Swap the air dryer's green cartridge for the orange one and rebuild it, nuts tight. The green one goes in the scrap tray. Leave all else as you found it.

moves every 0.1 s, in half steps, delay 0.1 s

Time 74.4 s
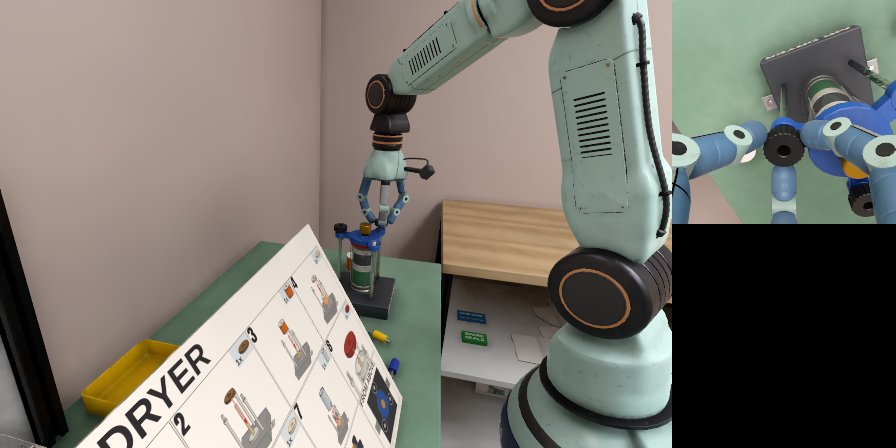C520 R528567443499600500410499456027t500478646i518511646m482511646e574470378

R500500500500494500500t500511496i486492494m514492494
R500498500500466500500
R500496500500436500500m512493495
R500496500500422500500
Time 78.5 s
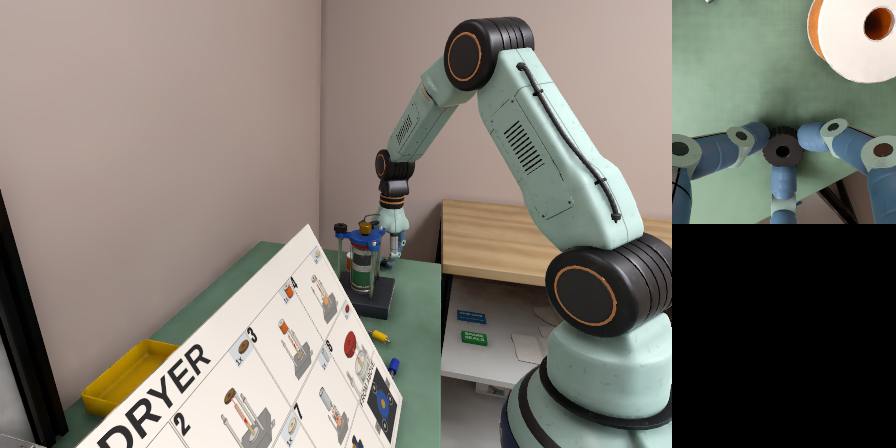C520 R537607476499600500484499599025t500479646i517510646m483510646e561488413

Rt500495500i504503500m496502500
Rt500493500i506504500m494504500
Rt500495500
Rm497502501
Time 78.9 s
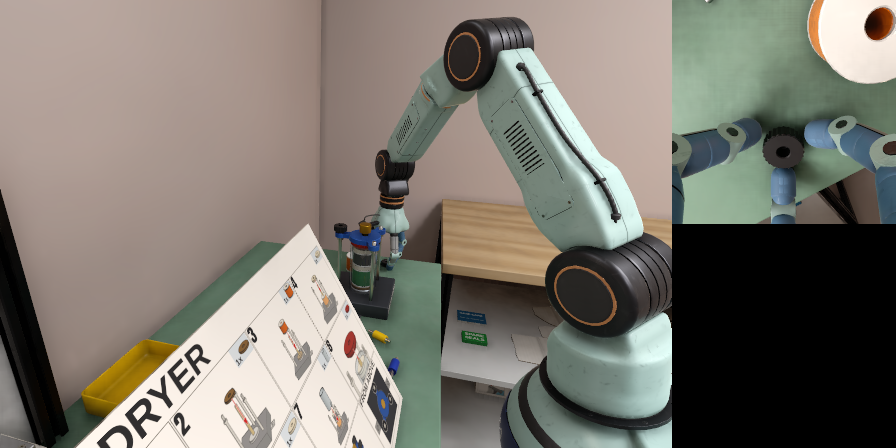C520 R537607476499600500484500599036t500473646i522513646m478512646e561488413

Rt500500501i501500501
hold
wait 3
R500484500
R500464500
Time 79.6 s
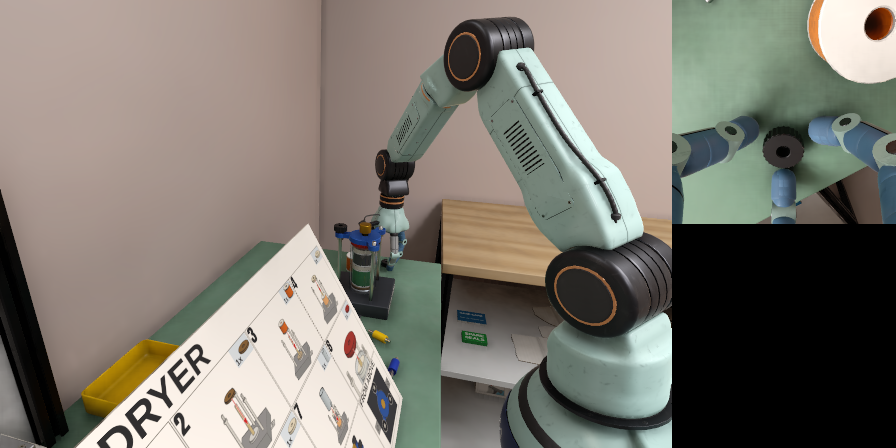C520 R537607476499600500484500599039t500472647i524514647m476514647e561488413

R500438500
R500422500t500506500i495497500m505497500
R499416498499504498500
R495412496499514498500t500506500i495497500m505497500
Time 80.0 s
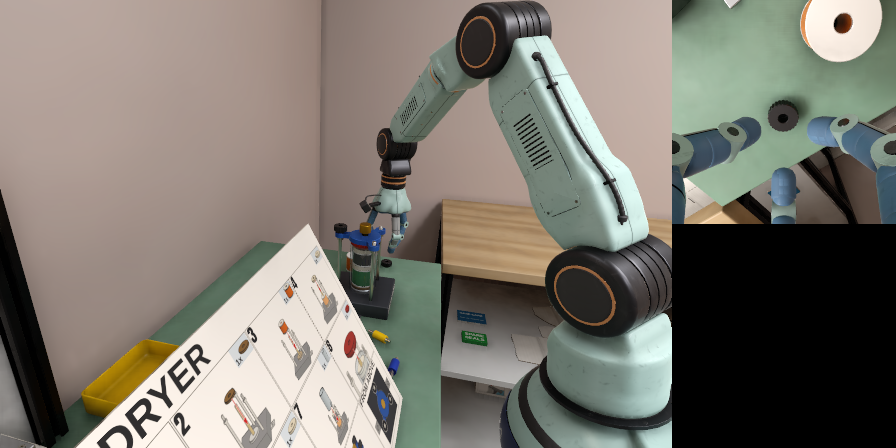C520 R537592476499600501484499599034t500476647i522512647m478512647e564484408

R486414485500542500500t500505500i495497500m505497500
R476414473500574500500t500504498i496498498m504498498
R471414464500594500500t500507497i491495496m509495496
R468416461498600501500t500501500i499499500m501499500
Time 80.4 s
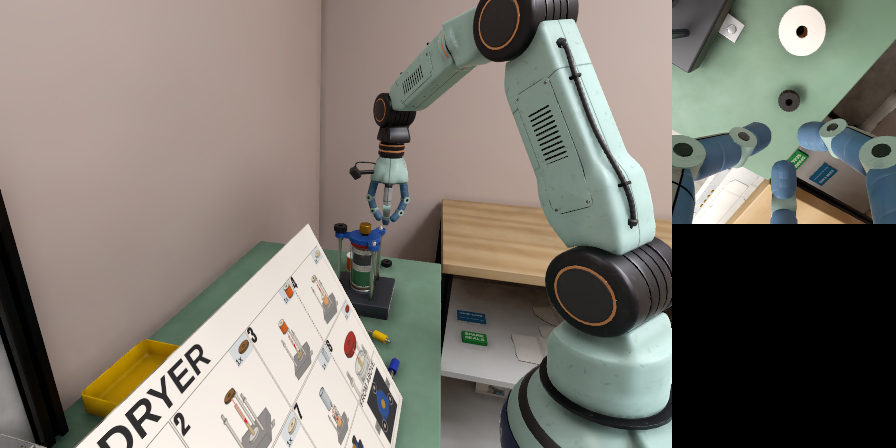C520 R533571470499600501533499595018t500483645i514508645m485508645e567477396

R464428454498602501500
R455442448497604499500
R445464435497606499500m499501501
R440488427500604500500
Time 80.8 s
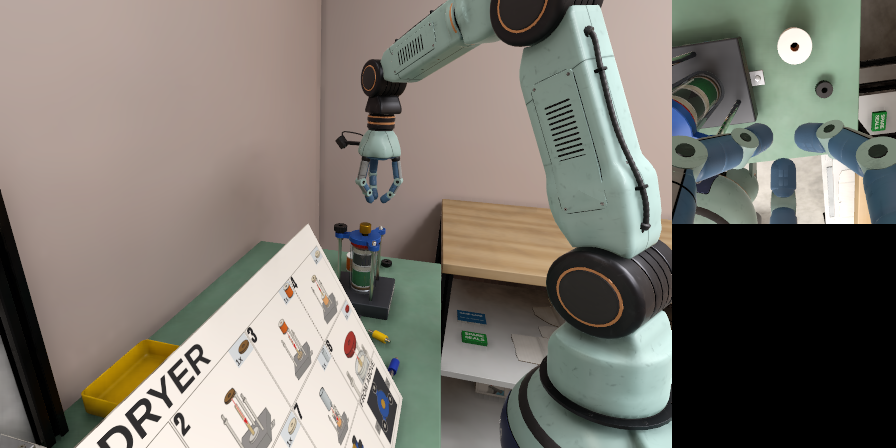C520 R523558458500600500590500544019t500483646i515508646m485509646e569474387

R438498423500602500500
R440500422498602501500
R445502431498592501500
R455506443498574501500
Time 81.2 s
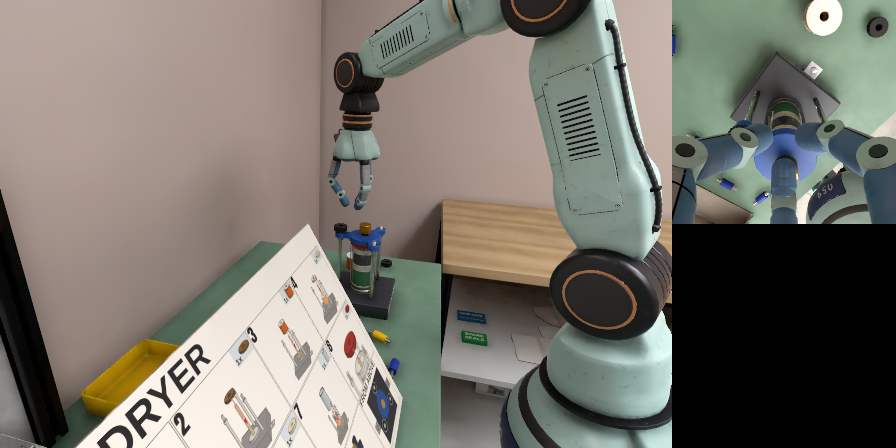C520 R510558442500600500596500473019t500483646i515508646m484509647e568472381

R471514464499548503500
R487522482501526502500
R496518493500510500500
hold
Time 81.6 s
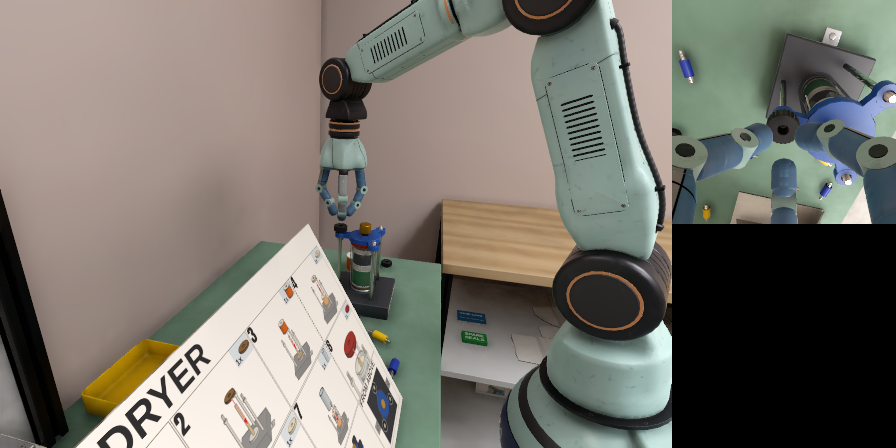C520 R506561437500600501587501451019t500483646i515508646m484509647e568472380

hold
hold
hold
R498514501
R498528501
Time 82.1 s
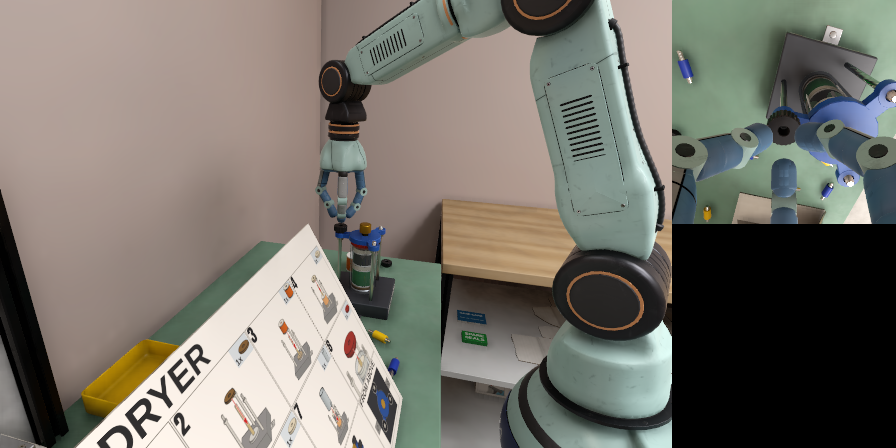C520 R506563437499600500587501451019t500483646i515508646m484509647e567473381

R500526500
R502518499500492500500
R502508499500450500500
R500506500500406500500i501501501
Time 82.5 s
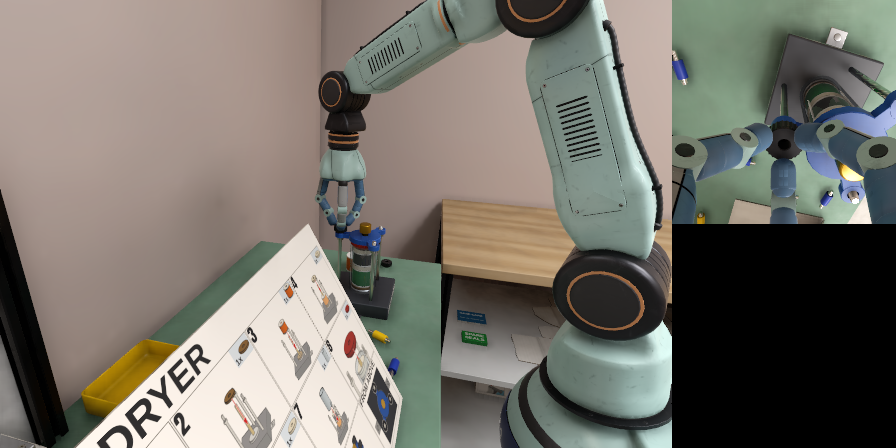C520 R506566437499600500590501457019t500482647i515508646m484508647e566473382

R500506500500386500500
R500506500499380498500
R500506500499378498500i502501501m501502500
R500506500500380500500
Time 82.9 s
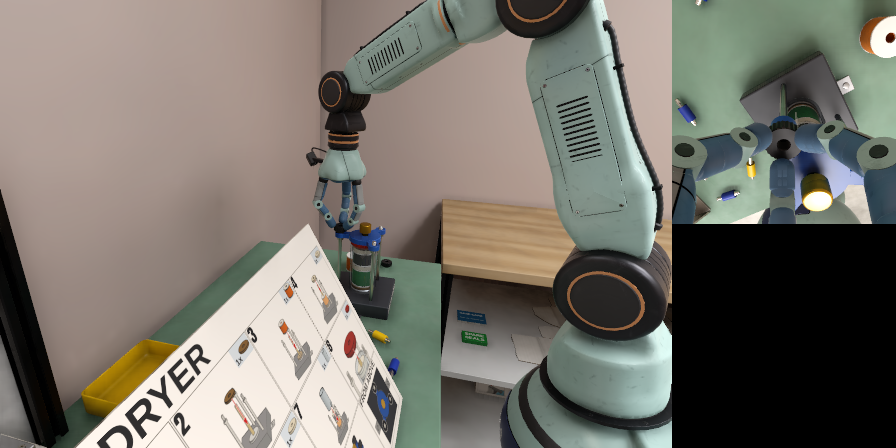C520 R506566437500600500588500548019t500482647i514509646m484508647e566473382

R500506500500380500500
R500506500499380498500m501502500
R500506500499378498500i503501501
R500506500500380500500t500499500i503501502
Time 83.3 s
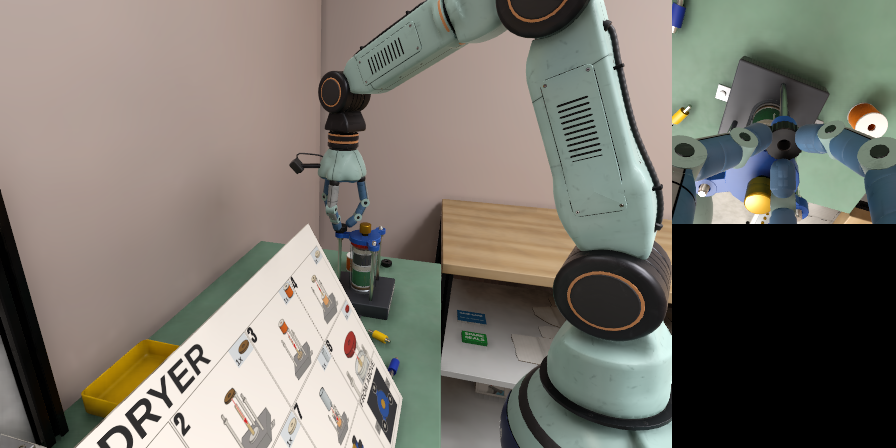C520 R506566437499600501517500599020t500482646i515509646m484508646e566473382

R501506502500380500500
R501506502499380498500
R498504501499382498500m501502501
R498504501499382498500i502500501
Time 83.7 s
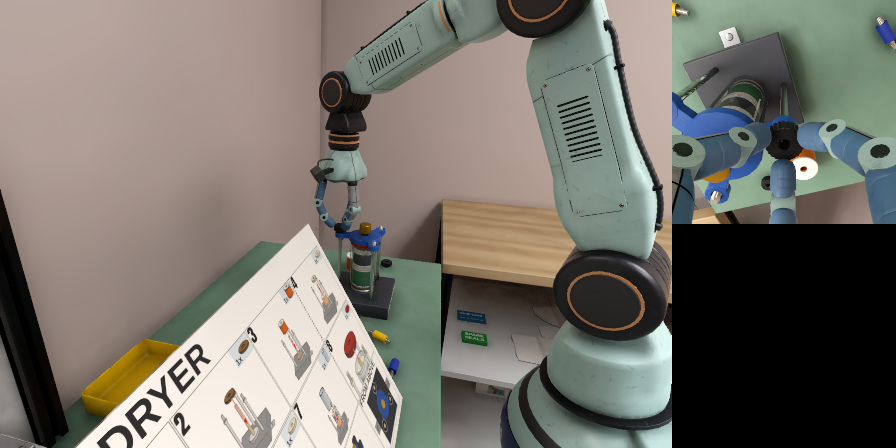C520 R506566437499600500434499575022t500481646i517510647m484508646e566473382

R500504500500380500500i501499501
R500504500500378500500t500501500i500499500
R500504500500380500500t500501501m502503501
R498504501499380498500i499499499
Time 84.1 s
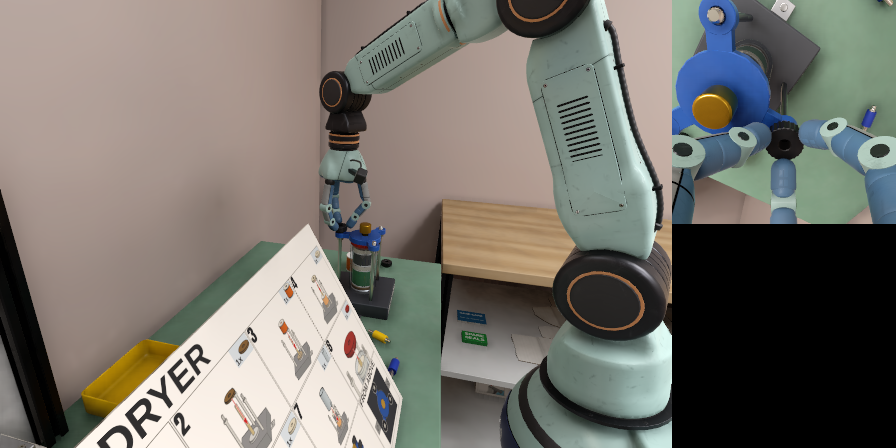C520 R506566437499600500400499506022t500482646i518510648m484509647e566473382

R500504500499380498500i498499499
R499506498500380500500i498498499m501502500
R499506498500380500500i497498499
R499504498500378500500
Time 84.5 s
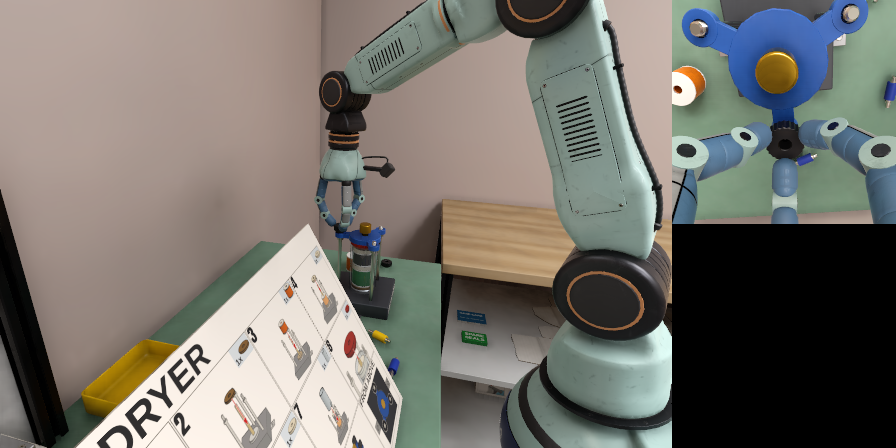C520 R506566437499600500441500419022t500482647i518510648m485510647e566473382

R499504498500380500500t500501499
R500504500500380500500i496498498
R500504500499378498500
R500504500501386497500
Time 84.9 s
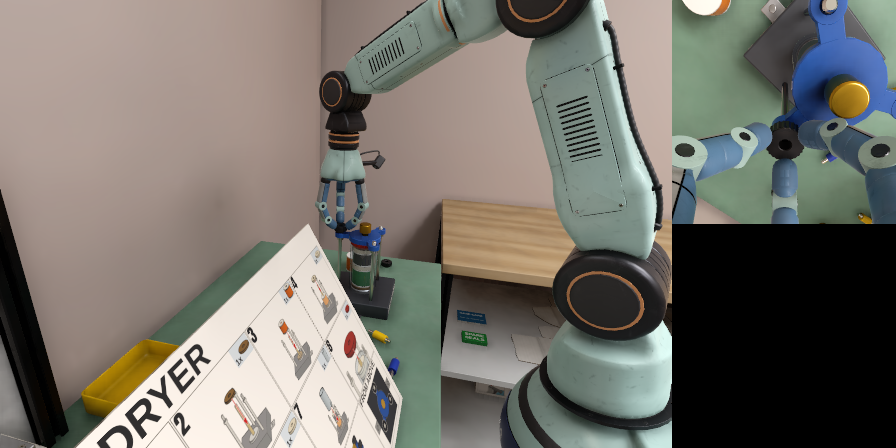C520 R506566437499600500515500401021t500482647i517510647m484510647e566473382

R499504498500430500500i496497498m501501500
R502504499500474500500
Ri495497498
hold
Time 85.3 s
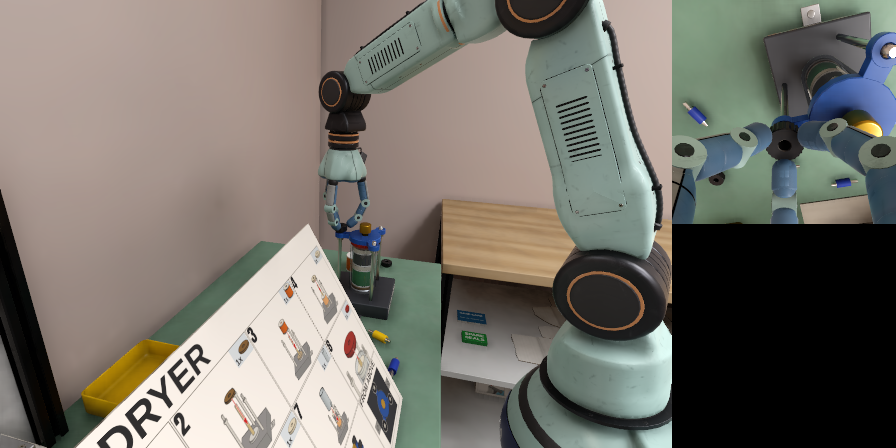C520 R506566437499600500555500416021t500482647i517510647m484509647e566473382

Rt500498500i498498498m499502500
R500498500
R500494500500508500500t500498500i498499498m498503500
R500494500500548500500
R500496500500592500500i501501501m499500500
R500500500500614500500i503502501m500499500
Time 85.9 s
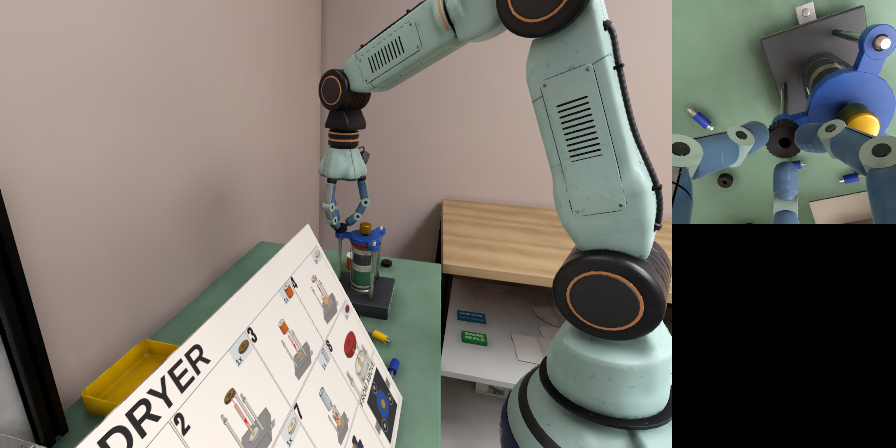C520 R506565437499600500541500409023t500480647i515508645m482512647e566473381

R500500500500618500500
R500500500500618500500i502501501m500499500
R500500500500620500500
R500500500500618500500
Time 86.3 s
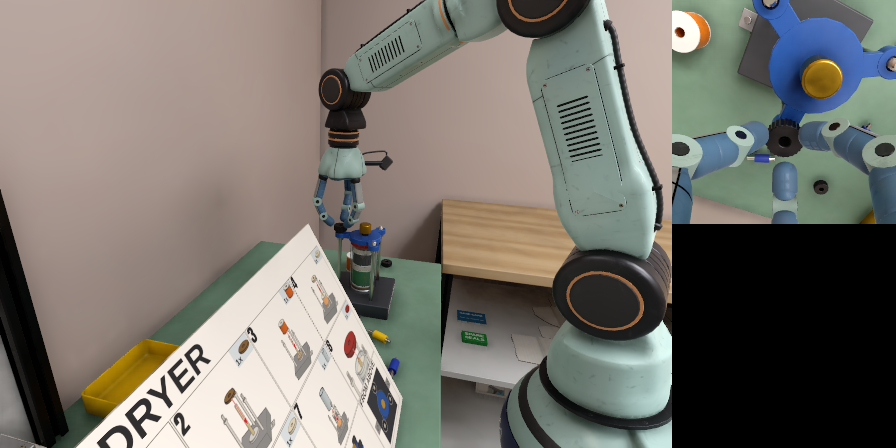C520 R506565437499600500446500416025t500479647i518510646m482511647e566473381

R500500500500616500500
R500500500500620500500
R500500500500618500500
R500500500498618501500
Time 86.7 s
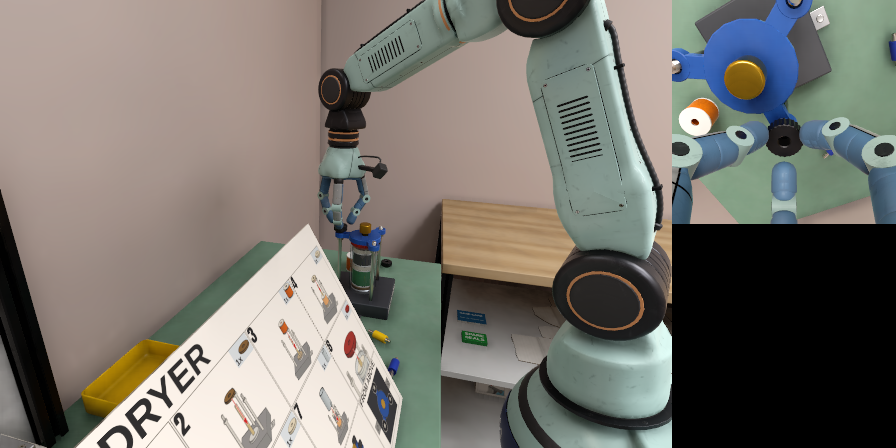C520 R506565437500600500403500478026t500479647i518510647m482510647e566473381

R500500500498618501500
R500500500500618500500
R500500500500618500500
R500500500500618500500
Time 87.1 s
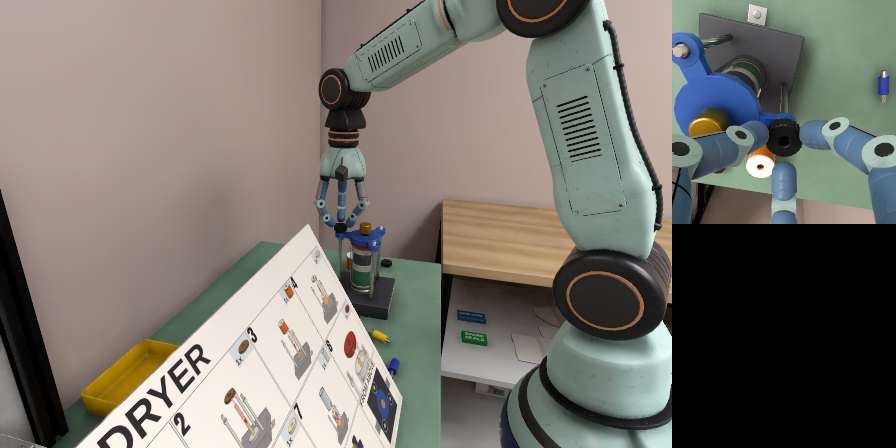C520 R506565437500600500429500570026t500479647i518510647m482510647e566473382

R500500500500618500500t500501500i499500500
R500500500500618500500t500506497i492495496m508495496
R500500500500618500500t500502500i498499500m502499500
R500500500500618500500t500507497i490495496m509495496
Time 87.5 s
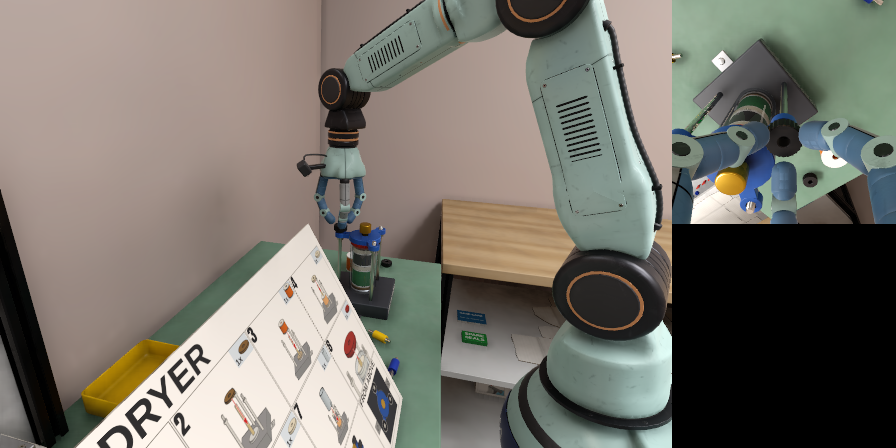C520 R506565437500600500500500600022t500481646i516509646m484509646e566473382

R500500500500620500500t500514494i483490490m516491491
R500500500500618500500t500502500i497498499m503498499
R500500500500618500500t500493504i509505505m492504505
R500500500502618499500
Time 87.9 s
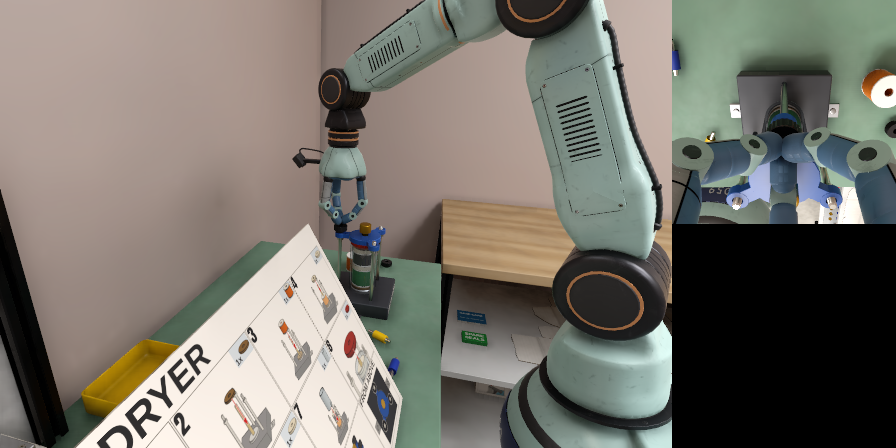C520 R506565437499600499577501563000t500490643i506503641m493503642e566473382

R500500500502618499500i506504503m494504503
R500502500500618500500i503502501
R500502500501612502500
R500506500500568500500
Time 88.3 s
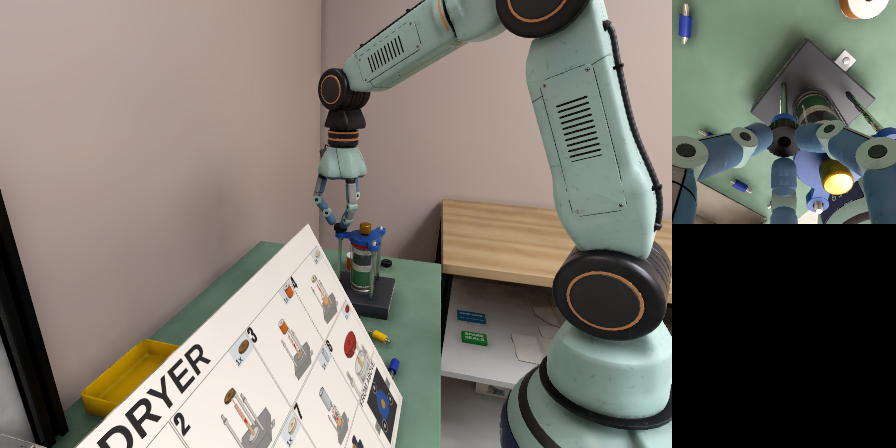C520 R506565437499600500595500469020t500482647i515509647m485509647e566473381

R499510498500516500500
R500508500500454500500
R500506500500406500500
R500506500500386500500
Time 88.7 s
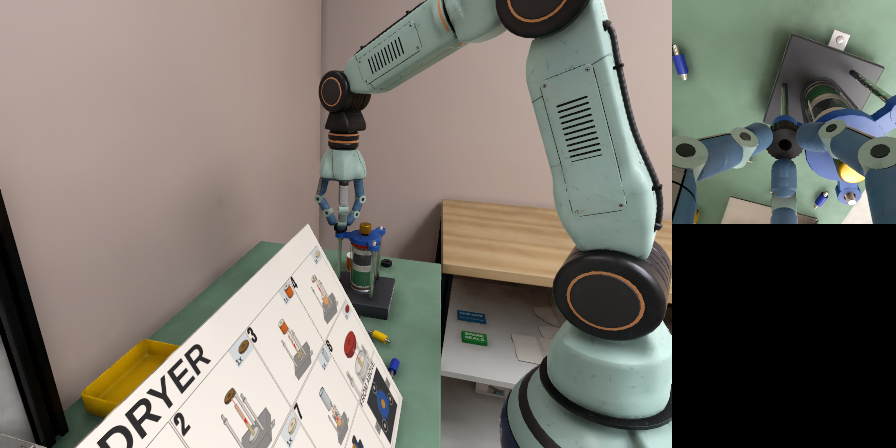C520 R506566437499600500596501473020t500482647i516510646m484508646e566473382

R500506500500380500500i500499500
R500506500500376500500
R500506500500378500500
R500506500500380500500
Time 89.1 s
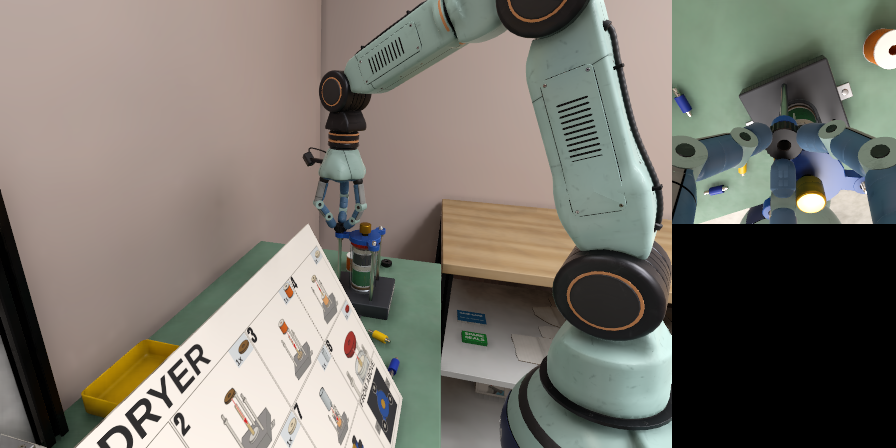C520 R506566437499600500581501558020t500482647i515510646m484508646e566473382

R500506500500380500500
R500506500502378499500
R500506500502378499500m501501501
R500506500499378498500t500500499m501502501
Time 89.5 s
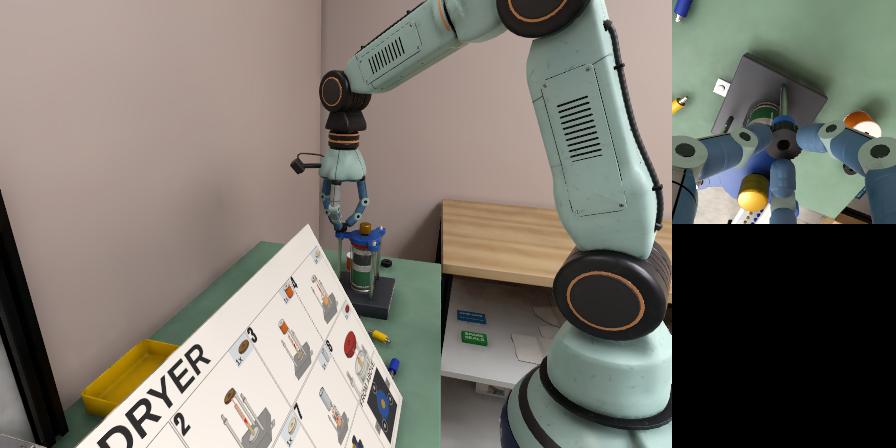C520 R506566437499600501506499600020t500482647i515509646m484508646e566473381

R500506500499378498500i500498501
R500506500500378500500
R500506500500378500500
R500506500499380498500
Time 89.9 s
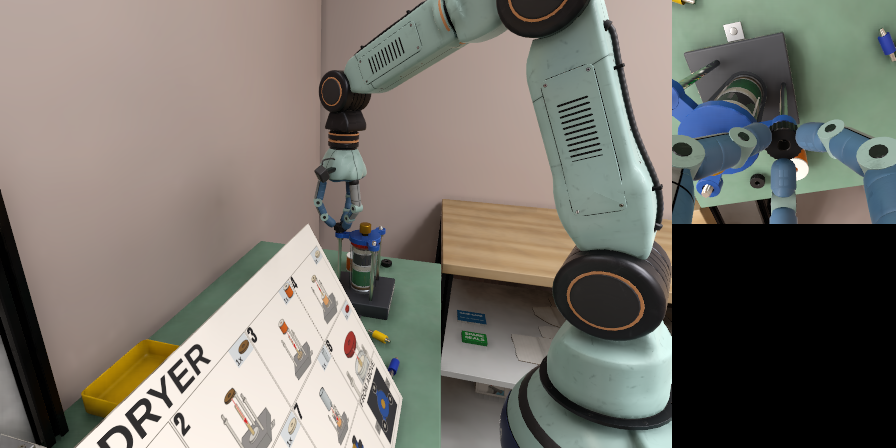C520 R506566437499600500434499575020t500482646i515509647m484509647e566473381

R500506500499380498500
R500506500500380500500t500500501i501499500
R500506500500378500500
R500506500501378497500
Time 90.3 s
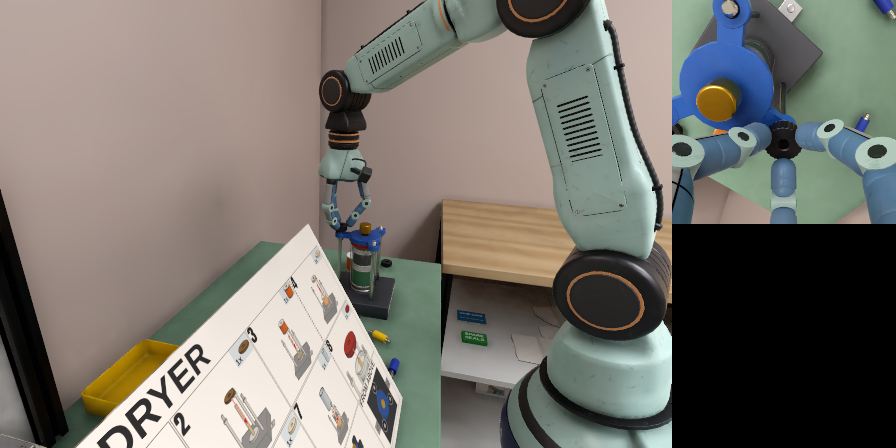C520 R506566437499600500400499496020t500481646i516509647m485509647e566473381

R500506500501378497500t500501500
R500506500500380500500i500499499
R500506500500380500500
R500506500499380498500
